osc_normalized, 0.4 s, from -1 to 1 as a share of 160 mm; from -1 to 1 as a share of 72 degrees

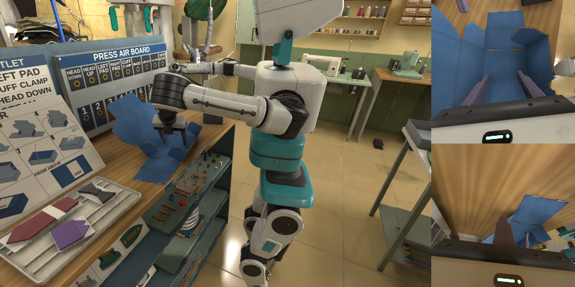R 575 -225 64, -1 62 -78, -100 -1 0, 0. L 474 -33 19, 6 -48 -88, -99 -11 0, 79. Base. Camera 142 832 525, 14 -86 -49, -98 -18 3

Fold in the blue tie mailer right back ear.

[-0.065, 0.230, -0.204, -0.002, -0.003, 0.042, 1.00, 0.000, 0.000, 0.000, 0.000, 0.000, 0.000, -0.25, 0.000, 0.000, 0.000]
